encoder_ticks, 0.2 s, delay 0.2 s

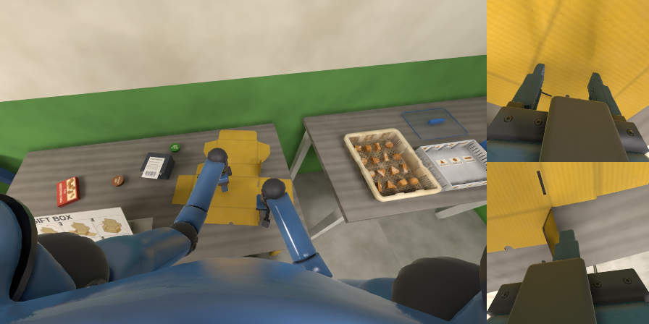R joints -26 -6 107 1 -101 25, 363 -76 856, 0 1 -100, 1 -100 -1, 0. L joints -12 13 77 0 -90 -58, 503 127 814, 0 0 -100, -94 -34 0, 67. Torso joints 756. Base. Camera 99 4 1667, 53 3 -85, 6 -100 0
1753,1975,3270,2054,903,2334,0,1915,2191,2929,2050,1023,1385,67,756,0,0,2048

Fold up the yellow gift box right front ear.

1726,2079,3166,2064,908,2364,0,2031,2255,2841,2050,1045,1645,14,756,0,0,2048
